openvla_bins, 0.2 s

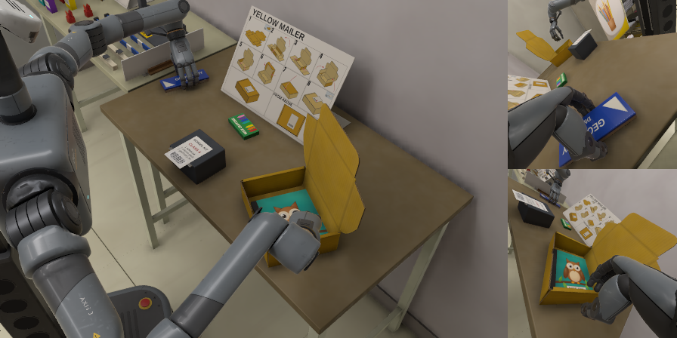R 100 166 1080, 6 56 82, 27 -81 53, 31, tips 17 23 124, 26 70 124, 6 71 124, -15 71 121. L -251 -318 1691, 1 69 72, -44 -65 62, 60, tips 17 -9 123, 27 -86 125, 6 -86 124, -16 -86 121. Base. Camera 1833, 0 -69 -72

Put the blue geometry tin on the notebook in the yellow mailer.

128 128 128 128 128 128 83 128 128 128 128 128 128 128 128 128 128 128 128 128 128 128 128 128 128 108 128 126 128 128 131 128 128 132 128 128 131 128 128 128 128
